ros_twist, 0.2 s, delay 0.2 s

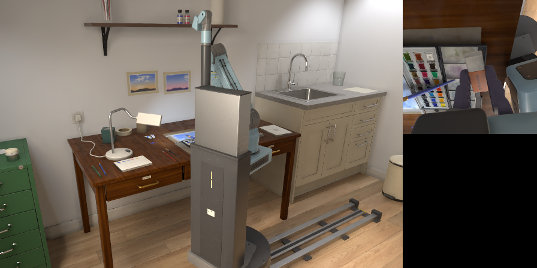R 237 279 107, 13 -3 -99, -14 -99 1, 21. Base. Camera -1289 -824 731, 72 61 -33, 65 -76 1

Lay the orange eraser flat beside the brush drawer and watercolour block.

twist: {linear: {x: 0.000, y: 0.000, z: 0.000}, angular: {x: 0.00, y: 0.00, z: 0.00}}
gripper: {position: 0.011}
cmd_vel: {linear: {x: -0.025, y: 0.013}, angular: {z: 0.59}}
